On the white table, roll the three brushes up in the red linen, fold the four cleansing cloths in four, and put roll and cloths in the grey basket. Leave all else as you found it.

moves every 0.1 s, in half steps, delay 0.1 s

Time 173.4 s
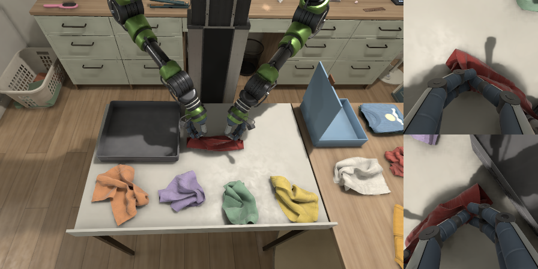C556 R503699380500599484416508554000t500491645i512503647m488502645e437608457 L543698377501599484414492450000t500506644i512500645m488493645e610611456

R499514520499492502500 L501518521498506499500
R500512516 L500516516
R500510513500496500500 L498512512
L499506507500502500500
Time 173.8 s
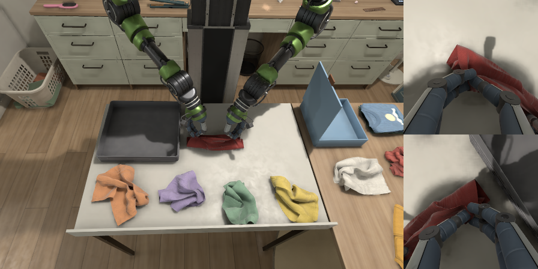C556 R503701383500599483414508551000t500491645i512503647m488502645e435608456 L543700380501599483413492452000t500506644i512500645m488493645e612611455

hold
hold
R500500500
hold
hold
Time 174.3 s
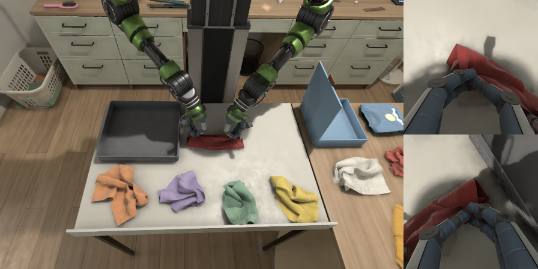C556 R503702383500599483414508551000t500491645i512503647m488502645e434608455 L543701381501599483412492453000t500506644i512500645m488493645e612611455

hold
hold
hold
R501500498
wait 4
R498500499 L501500498
R498500496 L501500496 B498500500
R501500493 L501500493 B497500500
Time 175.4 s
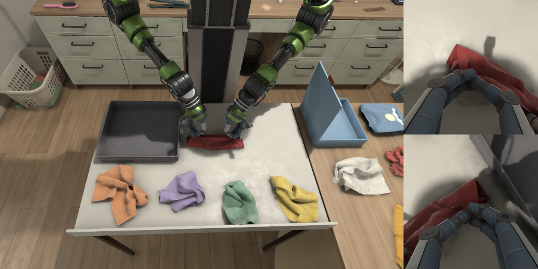C556 R503702383500599483414508551000t500491645i512503647m488502645e435608455 L543701381501599483412492453000t500506644i512500645m488493645e612611455

R500500490 L500500490 B495500500
R502500488 L502500488 B494500500
R500500484 L501500486 B493500500
R499498482 L501500483 B492500500
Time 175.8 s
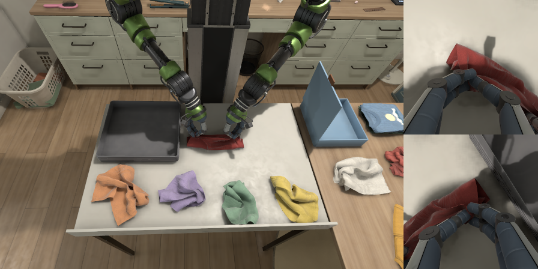C556 R503702383500599483414508551000t500491645i512503647m488502645e437608458 L543701381501599483412492453000t500506644i512500645m488493645e610611457

R499500479 L502500478 B491500500
R500500474 L501500473 B489500500
R501500473 L501500473 B488500500
R501500470 L501498470 B487500501
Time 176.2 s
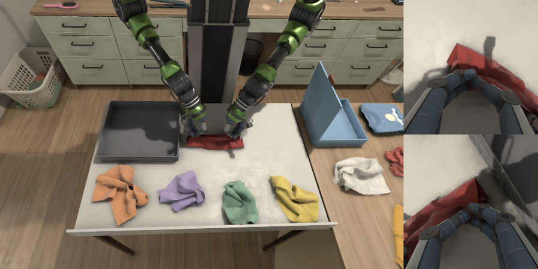C556 R503702384500599484414508551000t500491645i512503647m488502645e442610464 L543701381501599483412492453000t500506644i512500645m488493645e606613462

R499498469 L502498468 B487500501
R500498464 L500498464 B486500500
R501500463 L501500463 B485500500
R501500460 L501500460 B484500500
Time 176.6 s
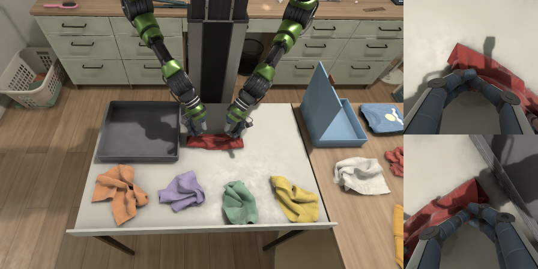C556 R503702384500599483414508551000t500491645i512503647m488502645e446611467 L543701381501599483412492453000t500506644i512500645m488493645e602614466

R501500460 L501500460 B484500500
R500498459 L501498457 B483500500
R501500457 L502500458 B483500500
R502500456 L502500456 B482500501
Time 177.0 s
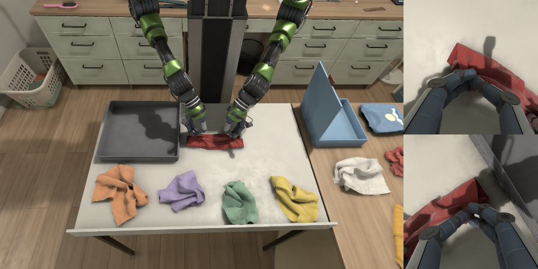C556 R503702384500599484414508550000t500491645i512503647m488502645e453614473 L543701381501599483412492453000t500506644i512500645m488493645e595617471

R502500456 L504500457 B482500500
R500498454499500502500 L500498454 B482500500
R501498457 L502498456 B482500500
R499498456 L502500456 B482500501
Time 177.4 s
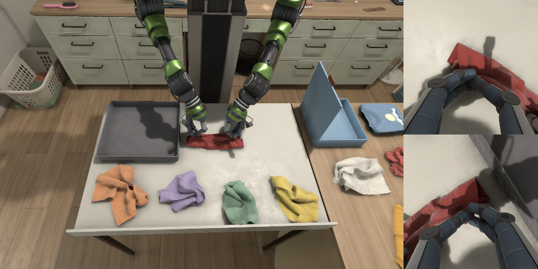C556 R503702384500599483414508550000t500491645i512503647m488502645e456616475 L543701382501599483412492453000t500506644i512500645m488493645e592618473

R502500456 L502500456 B482500501
R501500457 L501500457 B483500500
R501500457 L501500457 B483500500
R500498459 L502498458 B483500500
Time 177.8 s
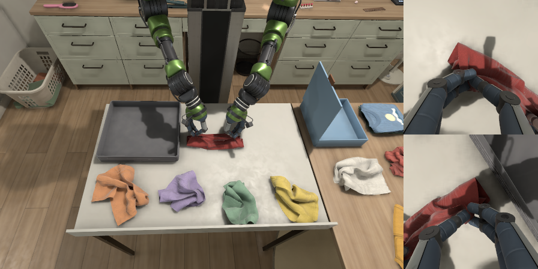C556 R503702384499599483414508550000t500491645i512503647m488502645e460619478 L543701382501599483412492453000t500506644i512500645m488493645e587620476

R501498457 L501500460 B484500500
R501500463 L503498461 B485500500
R501500463 L501498463 B485500500
R502500466 L502500466 B486500500
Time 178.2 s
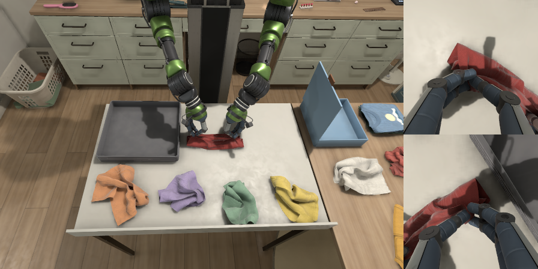C556 R503702384499599483414508550000t500491645i512503647m488502645e462620479 L544701381501599483412492453000t500506644i512500645m488493645e585621477

R501498467 L501498467 B487500500
R501498470 L501500470 B488500501
R500500472 L501500473 B488500501
R500500474 L501498476 B490500500
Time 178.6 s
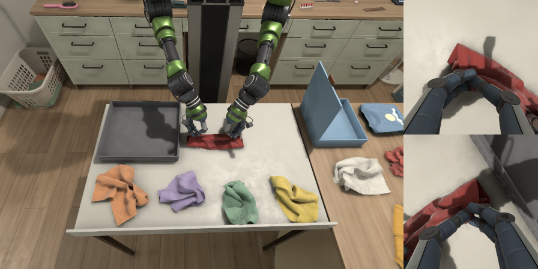C556 R504702383499599483414508550000t500491645i512503647m488502645e464621480 L544701381501599483412492452000t500506644i512500645m488493645e583622478

R499498479 L502498478 B491500500
R501498480 L501498480 B493500500
R500500484 L501500483 B493500500
R500500487 L502500488 B495500500
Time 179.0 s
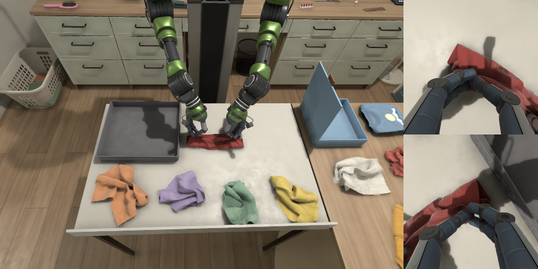C556 R504702383499599483414508550000t500491645i512503647m488502645e465622480 L544701381501599483412492452000t500506644i512500645m488493645e581622478

R500498490 L502500491 B496500500
B498500500
L501498496
R500500500
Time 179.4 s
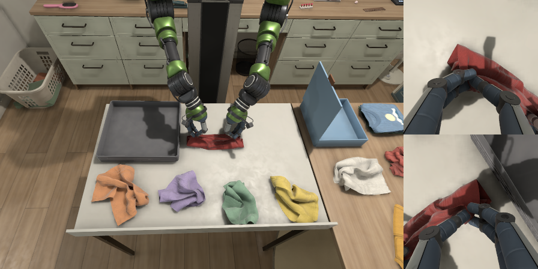C556 R504702383499599483414508550000t500491645i512503647m488502645e466622480 L544701381501599483412492452000t500506644i512500645m488493645e581622478

hold
hold
hold
R499498504494498501500 L500498503496502499500
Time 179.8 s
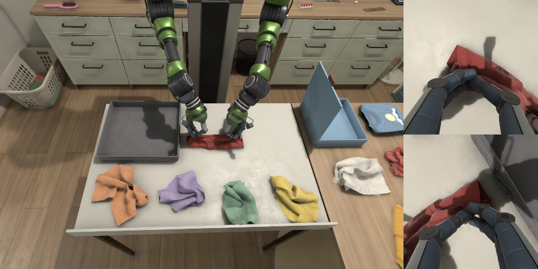C556 R504702383499599483414508550000t500491645i512503647m488502645e466622480 L544701380501599483412492452000t500506644i512500645m488493645e581622478

R501498506489494501500 L501498506488504498500
R499500507482490501500 L499500507482508496500
R499500507476486501500 L500500510477510497500
R498500509473484502500 L500502510474512494500
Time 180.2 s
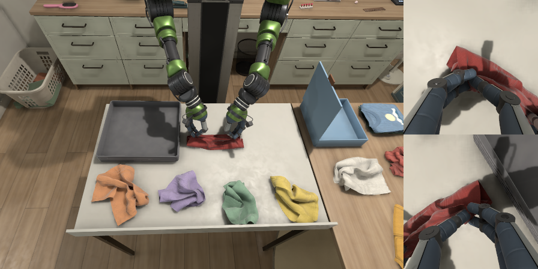C556 R504702383500597475412512545000t500491645i512503647m488502645e465621483 L544701381501597475411490456000t500506644i512500645m488493645e582622481

R500500510472484503500 L503500510471512495500
R500500510471484505500 L501500508471512495500
R500500510471484505500 L501500508471510495500
R498500509471484505500 L501502508471510495500
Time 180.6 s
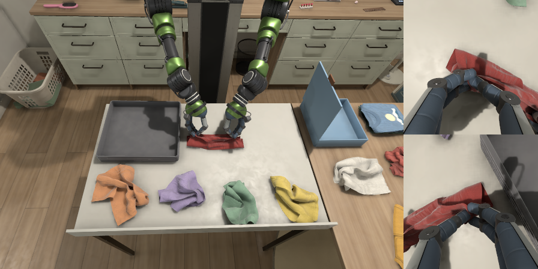C556 R504702384501592462408515536000t500491645i512503647m488502645e463621487 L544701382502592462408487463000t500506644i512500645m488493645e584622486

R498502509471484505500 L501504508471512495500
R498502509471486508500 L501504508471512495500
R500502510470486509500 L501504508471512495500
R499502507471486510500 L501502508471512492500
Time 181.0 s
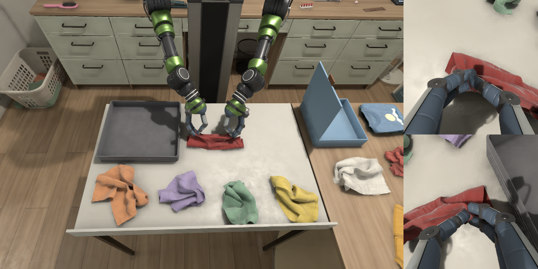C556 R503702385502584446404517524000t500491645i512503647m488502645e461619492 L544701382501584446405484473000t500506644i512500645m488493645e586620491

R501502506470486512500 L503502510471510492500
R499504507470488512500 L502502507471510492500
R501504508470488512500 L502504507471510492500
R499504507471488510500 L502504507471510492500
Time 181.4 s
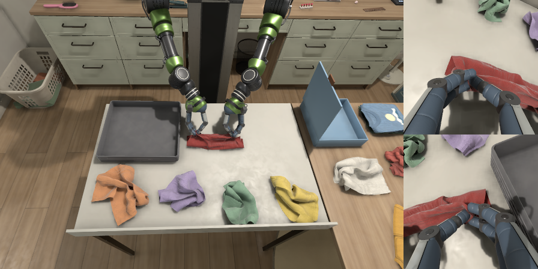C556 R504703386501575434402515515000t500491645i512503647m488502645e460619494 L544702383501575434403484480000t500506644i512500645m488493645e587620493

R499504507470488512500 L501506508470508489500
R499504504470488512500 L502506507470506489500
R498506506470490512500 L502506507470506489500
R499506504471490510500 L503504505472506490500
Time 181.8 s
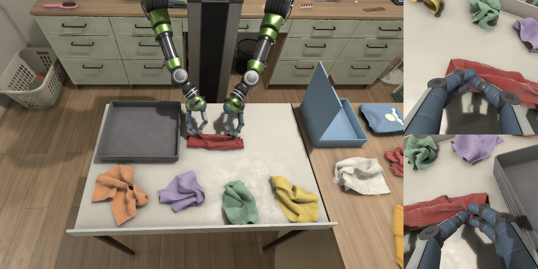C556 R503703386501564423401510507000t500491645i512503647m488502645e458618494 L544703384502564423402487487000t500506644i512500645m488493645e589620494

R499504504473492509500 L502504504475506490500
R499502502478492508500 L500502503478504493500
R499500502483496505500 L502502501484502495500
R499500502
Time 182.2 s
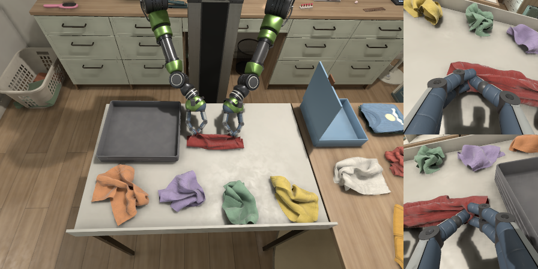C556 R503704387502552415400506501000t500491645i512503647m488502645e458619493 L544703385502552415401490491000t500506644i512500645m488493645e589620493

L502500501
R499500502499500502500
hold
hold
hold
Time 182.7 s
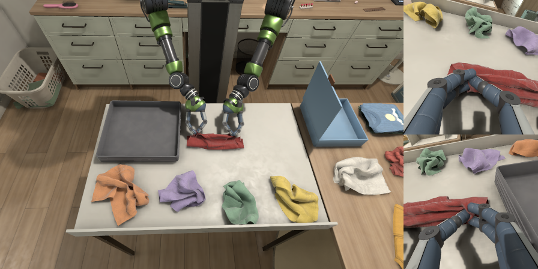C556 R503704387502550413400505500000t500491645i512503647m488502645e458619493 L544703385502550413401490492000t500506644i512500645m488493645e589620492

hold
hold
hold
R500500503
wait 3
R500500503 L500500503498500499500
R499500507497498500500 L501500508
R500502510 L500502513
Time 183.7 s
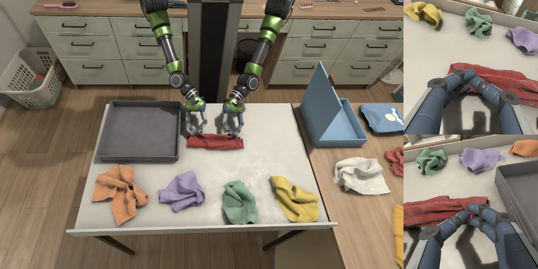C556 R503704387502550413400505500000t500491645i512503647m488502645e458619493 L544703385503550413401491492000t500506644i512500645m488493645e590620492

R499502514 L500504516498502499500
R500502516497500500500 L501504518497500500500
R500502516496500499500 L501504518496500499500
R500502516 L501504518
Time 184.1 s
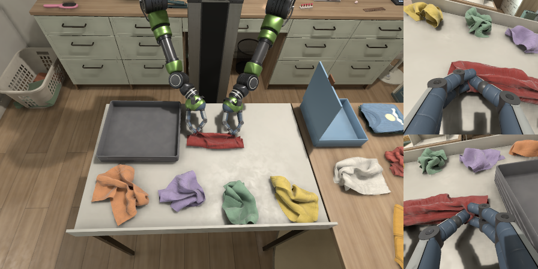C556 R503704389503549413400505499000t500491645i512503647m488502645e457618494 L544704387502549413401491492000t500506644i512500645m488493645e591620493

R499502514 L500504516
R500502513497500500500 L500502513498500499500
hold
L501500506
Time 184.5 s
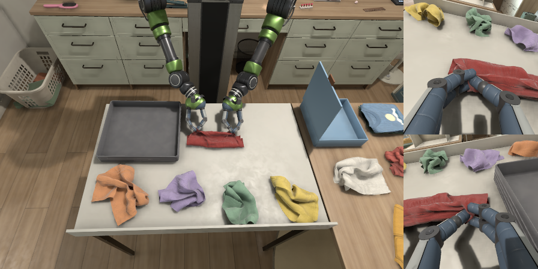C556 R503705391503547412400505499000t500491645i512503647m488502645e456618494 L544704389503547412401491492000t500506644i512500645m488493645e592619493

hold
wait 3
Rt500513494i500491495m500493496 Lt500489495i500506497m500508497
R499500502t500503497i500501498m500503499 Lt500500498i500496499m500499499
Rt500490500i500514500m500516501 Lt500513501i500488501m500489501
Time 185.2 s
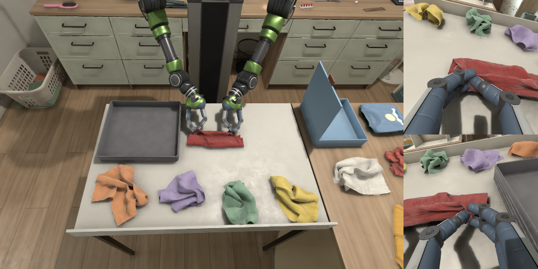C556 R503705391503547412400505499000t500491645i512503646m488502645e456618494 L545704390503547412401491492000t500506644i512500645m488493645e592619494

Rt500485501i500518500m500515501 Lt500516501i500483501m500484501
Rt500484502i500519501m500519502 Lt500518502i500481502m500485502
Rt500491501i500511501m500511501 Lt500510501m500491501
Ri500504500 Lt500504500m500497500
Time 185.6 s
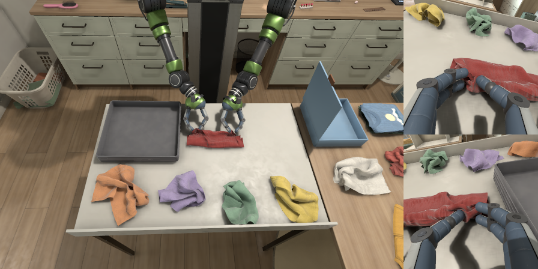C556 R503705391503547412400505499021t500479645i512519646m488517646e456618494 L545704390503547412401492492020t500520645i512485646m488480646e592619494

Rm500502500
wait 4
R499498502 L502500501
hold
hold
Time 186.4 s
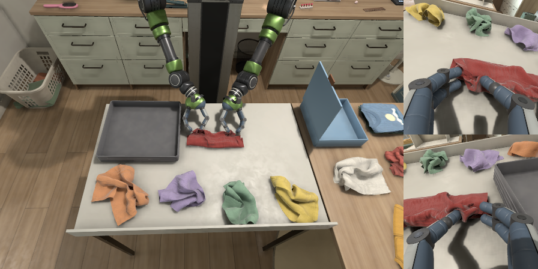C556 R503705391503547412400505499030t500476645i512523646m488523647e456618494 L545704390503547412401491492029t500524645i512477647m488477647e592619494

hold
R501496506504500501500 L501496506503502500500
R501492511508498503500 L500492510506502499500
R501486518513496503500 L499484517511504499500
R499480520516496505500 L501478521515504497500
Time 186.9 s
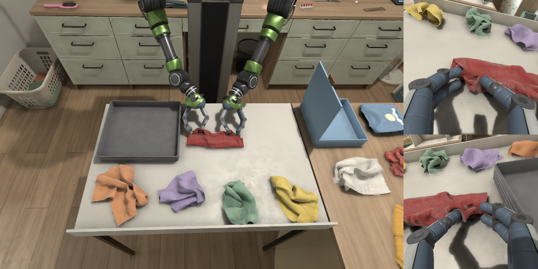C556 R503704392503548412400504499030t500476645i512523646m488523647e455618495 L545704390502548413401492493029t500524645i512477647m488477647e592619495

R498476516519496508500 L503474515518506494500
R497474508518496509500 L507474508518506494500
R496476502518496509500 L506474499518506494500
R497476498521496509500 L506476499521506493500
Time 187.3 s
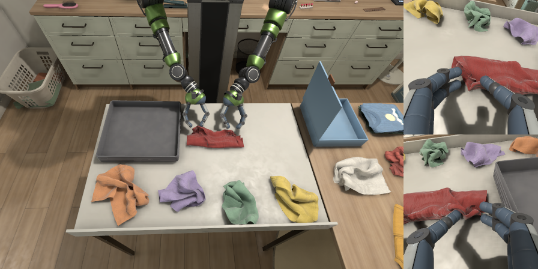C556 R503701395503557418400500496030t500476645i512523646m488523647e453615501 L545700393501557418400495496029t500524645i512477647m488477647e594617501

R497476498523494510500 L504474498523508490500
R496474499524492511500 L503474500524510489500
R494476501524490514500 L506476499524510486500
R496476499523490513500 L507478501524510486500
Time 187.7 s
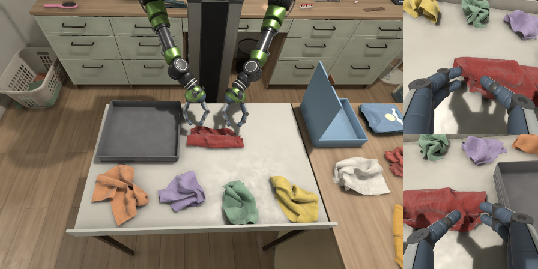C556 R503697395503566425400496493030t500476645i512523646m488523647e454615503 L545696393500565424400499500029t500524645i512477647m488477647e593616503

R496478499520490513500 L506480499521510486500
R496482499517492511500 L503482500517510488500
R497486500514494508500 L503488500513508490500
R497492500509496505500 L500492500
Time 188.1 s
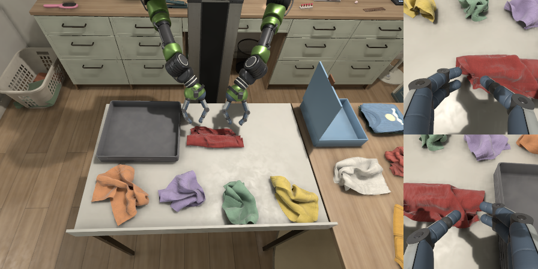C556 R502694395502574433401490486030t500476645i512523646m488523647e456615503 L546693393501574432400506506029t500524645i512477647m488477647e591616504

R500496500 L500496500505502497500
hold
hold
hold
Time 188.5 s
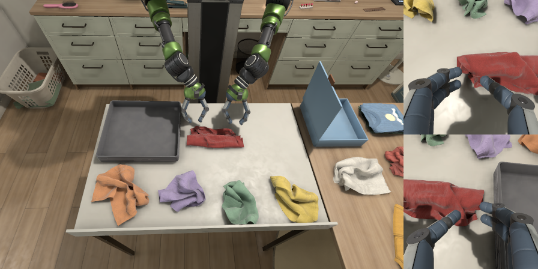C556 R502693395501577436402489484030t500476645i512523646m488523647e457615503 L546692393501576435401509508029t500524645i512477647m488477647e591617503

R504498495502494504500t500498500i500503500m500503500 L508496499502498501500
R509498492507486511500t500489500i500512500m500511500 L518494497506498502500
R514498486512476517500t500483500i500518500m500517500 L532490492509496505500
R519498482515470522500 L540490488512494504500
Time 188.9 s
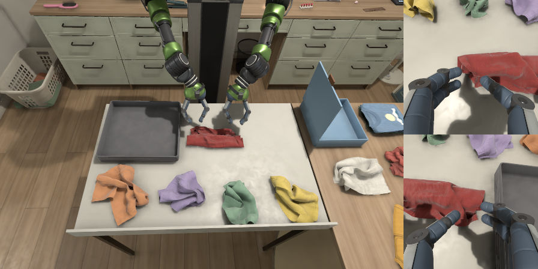C556 R503693394502578438403486480042t500470646i512529646m488529647e458616500 L548692393501577437401508508029t500524645i512477647m488477647e589617503

R522500479519466525500t500491500 L545488485515494504500
R523498477517464526500i500504500 L547488486516494505500
R523500477519464525500 L547486486518494504500
R522498479519462525500 L547488486518492504500
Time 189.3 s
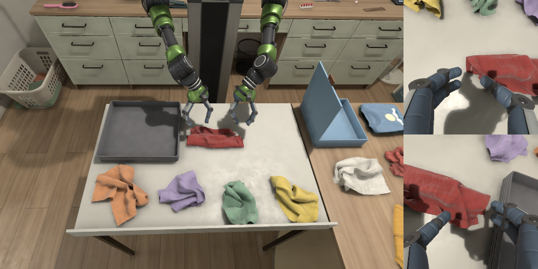C556 R506693391502584445411476460065t500458646i512541646m488540647e461620491 L555690391501582443400505505029t500524645i512477647m488477647e583617503

R523500480520462523500m500501500 L545488485516494502500
R525498479520462523500 L545488485518494504500
R526498477519460521500 L544490486518494504500
R526500477521460519500 L542490485519494502500
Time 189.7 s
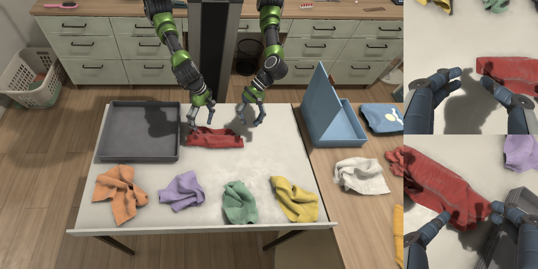C556 R510693388501589454424471442065t500458646i512541646m488541647e464621482 L561688389501587450400502503029t500524645i512477647m488477647e580619500

R527502478520460516500 L541490484519496502500
R529504480522460515500 L541490484517496501500
R529508480522458515500 L540490485517496501500
R528510481520458513500 L538492487517496501500
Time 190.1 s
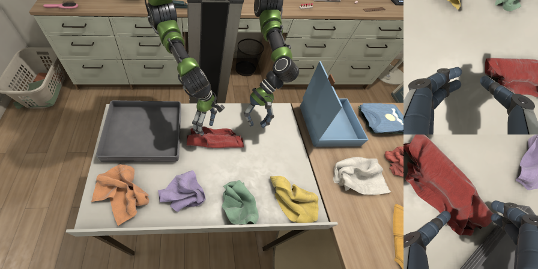C556 R515694384502594466444472422066t500458646i512541646m488541647e470622466 L569687386501592461400501500029t500524645i512477647m488477647e577621492

R528514481520456513500 L536492487519498502500
R528518481518456512500 L534492486519498502500
R528522481518456512500 L531492486519498502500
R528524484520458511500 L530492485518498499500
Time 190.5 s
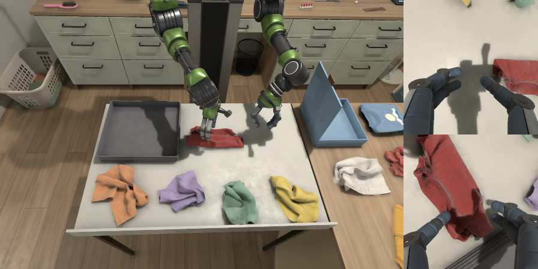C556 R519696381502597477468478408066t500458646i512541646m488541647e477621452 L575686384500595470400499498029t500524645i512477647m488477647e577622484

R527524486519460508500 L528494487516498500500
R524522486518464506500 L524494489516498500500
R519516489513470506500 L519494492513498500500
R513512493510478503500 L512496494
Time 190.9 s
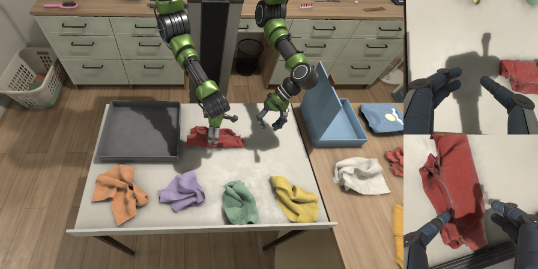C556 R524701378501599487490487401066t500458646i512541646m488541647e484617440 L580685381500598479400499497029t500524645i512477647m488477647e578622477

R507506498506486502500 L507498498506500499500
hold
hold
hold
